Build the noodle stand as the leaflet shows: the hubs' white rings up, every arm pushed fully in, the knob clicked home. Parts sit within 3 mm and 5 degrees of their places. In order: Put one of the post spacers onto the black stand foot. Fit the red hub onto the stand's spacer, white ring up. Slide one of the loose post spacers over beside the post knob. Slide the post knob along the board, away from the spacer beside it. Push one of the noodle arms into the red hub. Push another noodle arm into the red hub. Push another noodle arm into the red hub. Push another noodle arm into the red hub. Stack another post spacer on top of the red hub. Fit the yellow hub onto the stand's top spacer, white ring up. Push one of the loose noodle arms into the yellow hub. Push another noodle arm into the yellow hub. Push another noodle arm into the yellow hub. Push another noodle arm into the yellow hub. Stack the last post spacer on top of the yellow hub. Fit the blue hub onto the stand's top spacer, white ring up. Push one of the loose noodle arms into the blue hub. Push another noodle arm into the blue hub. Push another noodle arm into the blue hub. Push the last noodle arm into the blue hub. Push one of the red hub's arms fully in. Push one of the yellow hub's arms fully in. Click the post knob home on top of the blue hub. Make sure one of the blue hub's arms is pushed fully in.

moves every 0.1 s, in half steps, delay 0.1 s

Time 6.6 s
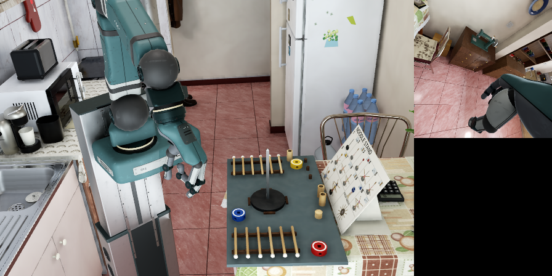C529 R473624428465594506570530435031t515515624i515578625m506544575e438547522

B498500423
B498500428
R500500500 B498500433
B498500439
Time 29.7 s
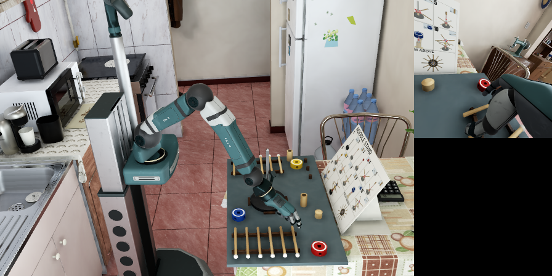C529 R560774565526595519562499422048t515504624i515589625m506544574e482653600

R556506383492494512500
R552510394492494512500
R543516425494494508500
R533518458495494504500
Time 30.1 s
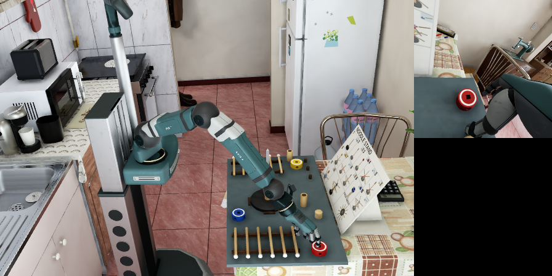C529 R573776539515598513566500425048t515504624i515589625m506544574e487667590

R518512482
R506504496
R500500500
hold
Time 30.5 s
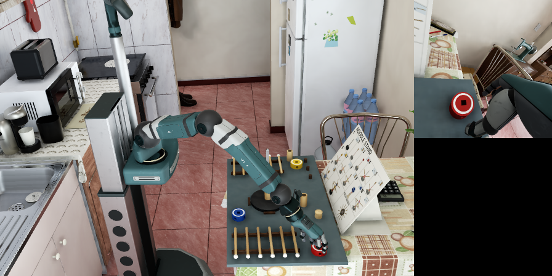C529 R576778536513598512567500426048t515504624i515589625m506544574e489674588

hold
R513522509502502496500
R526540520505504496500
R531546527504500497500
R526538524501496498500t500505500i500495500
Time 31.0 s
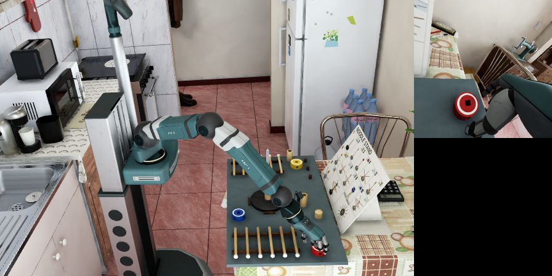C529 R579782538515598514566500425048t515504624i515589625m506544574e491678588

R513522514
Rt500505500i500495500
Rt500505500i500495500
Ri500495500
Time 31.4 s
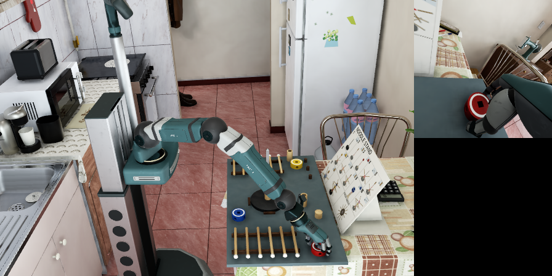C529 R582787541515598514568500426041t516508624i515585625m506544574e493682589

Rt500504500i500495500
Rt500504500i500495500
Rt500499500i500499500
Rt500503500i500496500
Rt500507499i501492499m500500497
Rt500511499i501490499
Rm500500497
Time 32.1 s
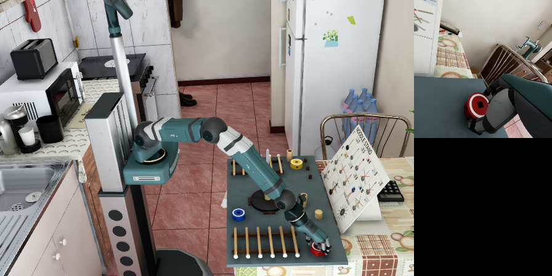C529 R582787541515598514568500426035t515512624i515579625m506544572e493682589

Rt501512499i501489499m500500497
Rm500500497
Rm500500497
Rm500500497
hold
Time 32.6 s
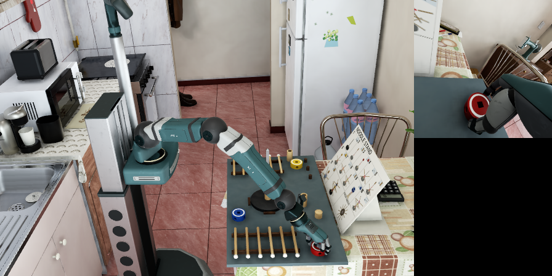C529 R582787541515598514568500426034t515513624i515579625m506544567e493682589

Rm500500497
R500500500501502498500
R500500500505510494500m500500497
R498502499509518487500
R496504498512526481500
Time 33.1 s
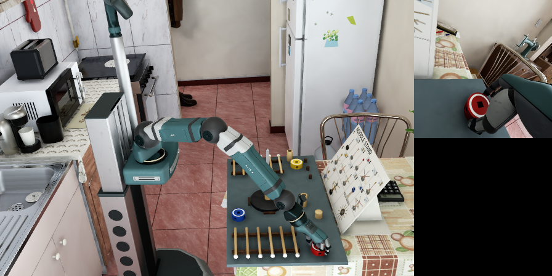C529 R583787541519597516564500423034t515513624i515579625m506544564e493682589

R494506499516530477500
R494506499516532472500
R495508502516530470500
R495508502514528469500
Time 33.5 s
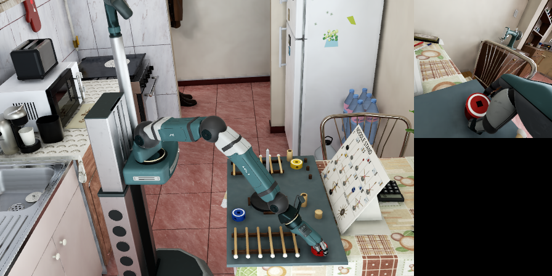C529 R582788541540590520546499411034t515513624i516579625m506544563e492681588

R493506501513526471500
hold
R500502500500500500500
R503502499496490512500
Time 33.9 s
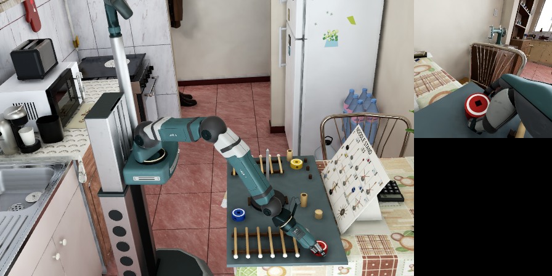C529 R582788541556581519533500406034t515513624i516579625m506544563e492681588

R503500499494488515500
R501500498496492512500
hold
hold
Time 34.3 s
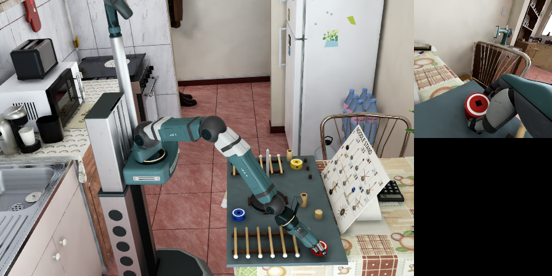C529 R582788541547586520539500408034t516513624i516579625m506544563e492681588

hold
hold
R494482512501502498500
R485460528503502495500
R473436553506504492500
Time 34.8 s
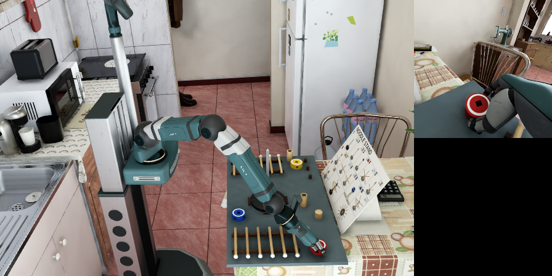C529 R581786543548585520539500408034t516513624i516579625m506544563e492679589

R462426573509504491500
R459418580510504494500
R460416583513504497500
R460414583517504502500
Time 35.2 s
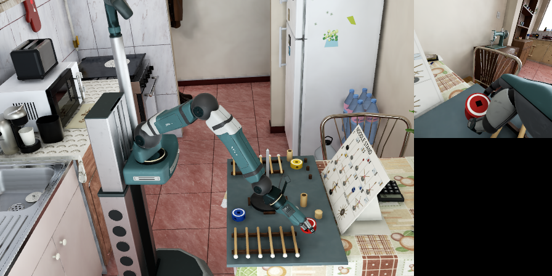C529 R573770557554581524536504407034t516513624i516579625m506544563e486661596

R461412581518504505500
R461408579519502507500
R461408579518502509500
R461410579515500510500
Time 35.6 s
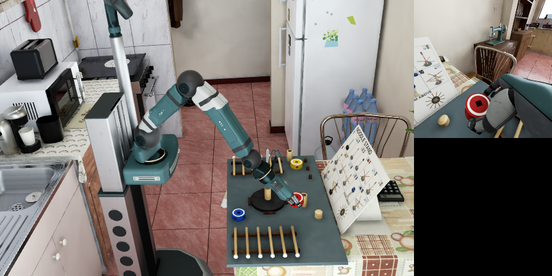C529 R564751573552579532533516407034t516513624i516579625m506544563e474642606

R462410582512496511500
R463414585507490508500
R463416589500482504500
R465422594490472502500
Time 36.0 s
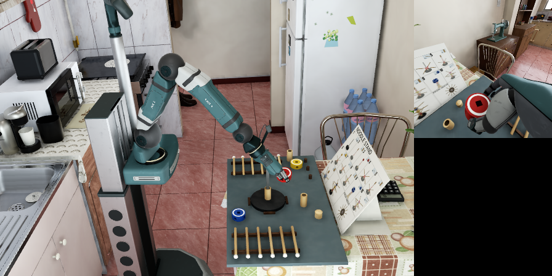C529 R555733590546580539536524410034t516513624i516579625m506544563e458629618

R467428600481462497500
R468438601475458492500
R471450595474456489500
R479474575478466491500
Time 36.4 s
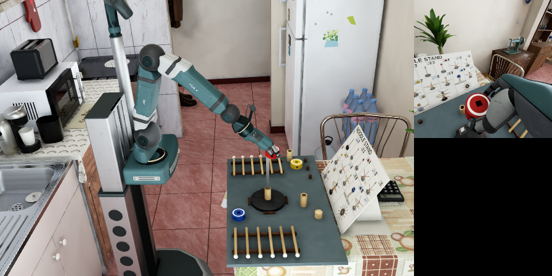C529 R547719609539584538559509420034t516513624i516579625m506544563e440622627

R488496550485476494500
R497504528
R500502513498496499500
hold
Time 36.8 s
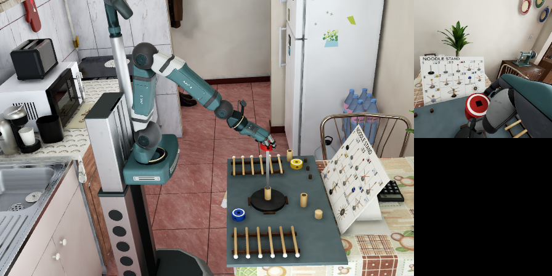C529 R544718617537586536570500429034t516513624i516579625m506544563e434621630

hold
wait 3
R500502500
R501506498
R501510498
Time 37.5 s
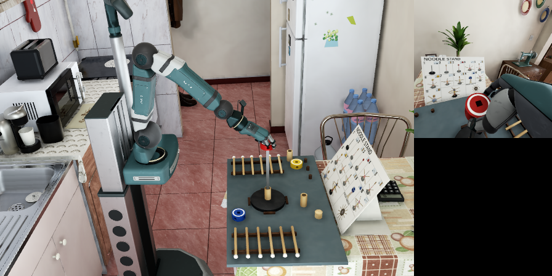C529 R544718618537586536570500429034t516513624i516579625m506544563e434621630

R500512500502500501500
R500512500
R500512500
R500512500500500500500
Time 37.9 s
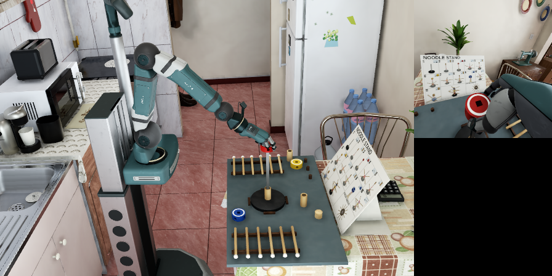C529 R544720617537586536570500429034t516513624i516579625m506544563e436621630

R500512500
R500510500
R500506500
hold
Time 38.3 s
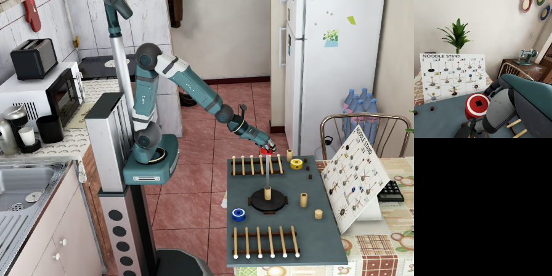C529 R544723617537586537570500429034t516513624i515579625m506544563e437622629

hold
R500524500
R500550500
R501572498
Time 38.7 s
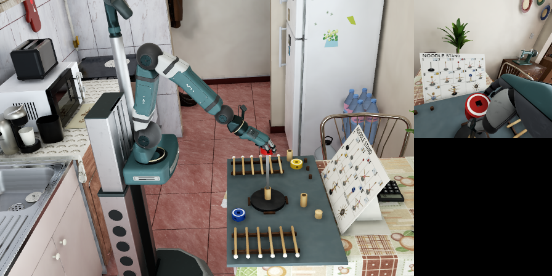C529 R544723617537586536570500429034t516513624i515579625m506544563e439622629

R500584500
R500590500
R500592500
R500592500
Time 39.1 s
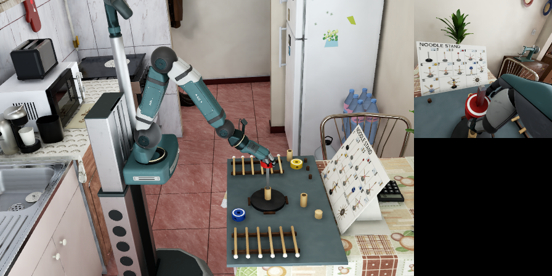C529 R544742618536586537570501429034t515513624i515579625m506544563e453626626

R500590500
R500586500
R500578500
R500558500
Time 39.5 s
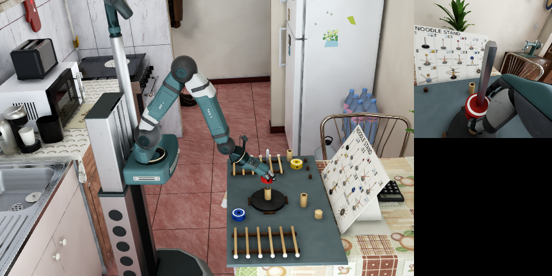C529 R544758618536586537570501429034t515513624i515579625m506544563e471635623

R500538500
R500518500
R500506500
hold
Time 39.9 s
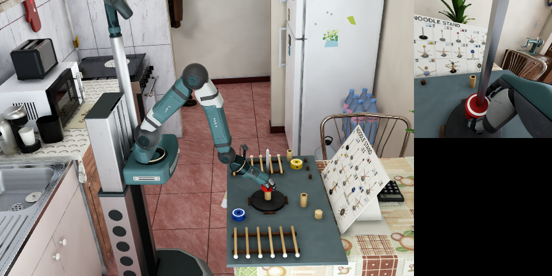C529 R544770618537586537570500429034t515513624i515579625m506544563e479642621

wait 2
Rt501506500i500494500
Rt499500500i500499500
Rt500498500i500502500
Rt500496500i500504500
Rt500491500i500510500m500500503
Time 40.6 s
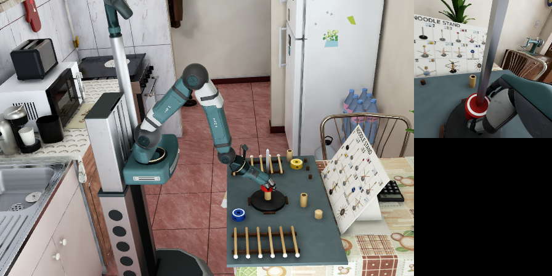C529 R544770618537586537570500429036t515511624i515581626m506544563e479642621

Ri500510500m500500506
Rt500495500i500506500
Rt500499500m500500506
Rm500500505
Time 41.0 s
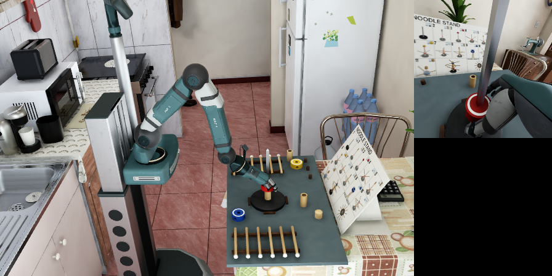C529 R544770618537586537570501429049t515503624i515590626m506544569e479642621

Rm500500505
hold
hold
R489494490500504500500
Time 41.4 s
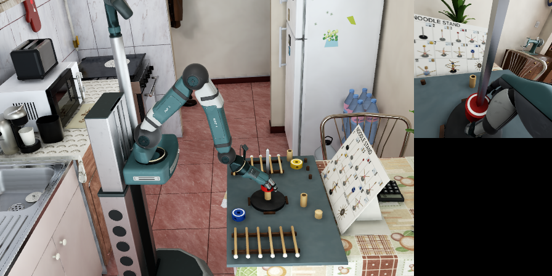C529 R544770618537586537570500429048t515504624i515590626m506544574e479642621

R472480472500508500500
R473458452503512513500
R495430432508514533500
R535430432509508548500t500512500i500490500
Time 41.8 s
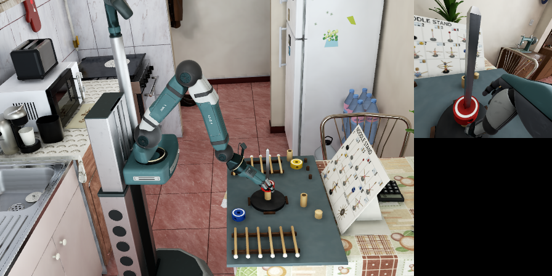C529 R540764611533587536565506424048t515504624i515590626m506544574e473637620

R582456450510498550500
R614496466502484539500t500511500i500490500
R622532477491468522500t500501500i500499500
R616550481482456509500t500505499i500495499m500500498
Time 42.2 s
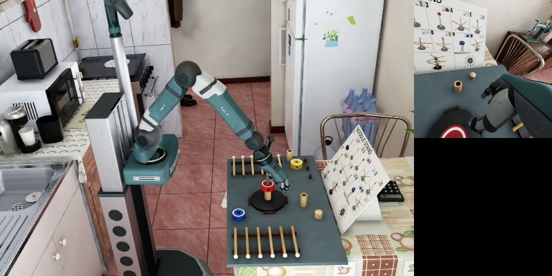C529 R557758602503592539564528428032t515515624i515580626m506544574e472637617

R609556484479452502500t500502500i500497500m500499500
R590552492480458499500t500499500i500498500
R560544506488470498500t500504500i500494500m499500500
R531530509492484498500t500502500i500497500m500501500
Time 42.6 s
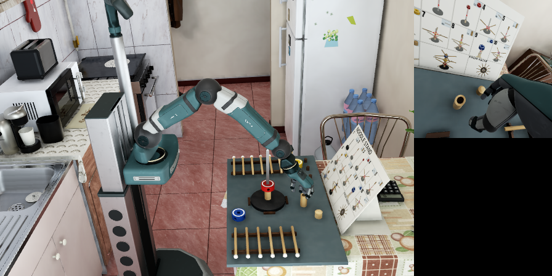C529 R578769599490596525583522448029t515516624i515577626m506543574e489655615

R512514506t500507499i500494499m500500499
R504504502499498497500t500499500i500503500m500500501
Ri500503500
hold
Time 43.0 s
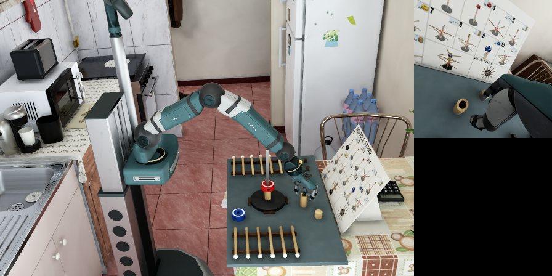C529 R580772600490597523585520452024t515520624i515574625m506543574e493659615

hold
hold
R502520517500498500500
R507540535500494500500
R508546540500492500500
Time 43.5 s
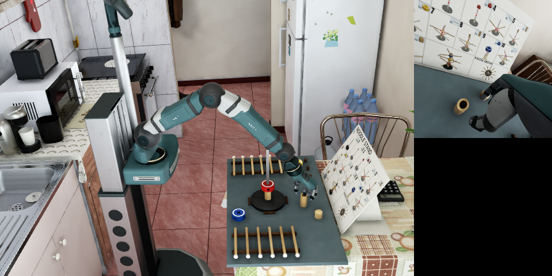C529 R580773601490597523586520452027t515518624i515576625m506544574e493660615

R508538533500494500500
R503522520
R503508508
hold
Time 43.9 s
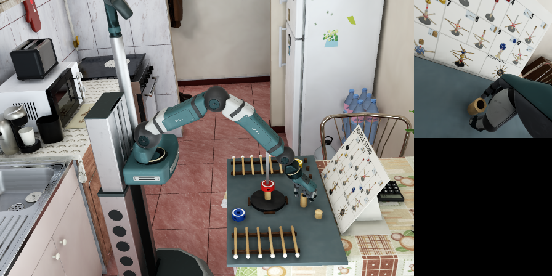C529 R582781608489597522588520456027t515518624i515576625m506544574e497665618

Rt500505500i500495500
hold
Rt500505500i500495500
Rt500504500i500495500
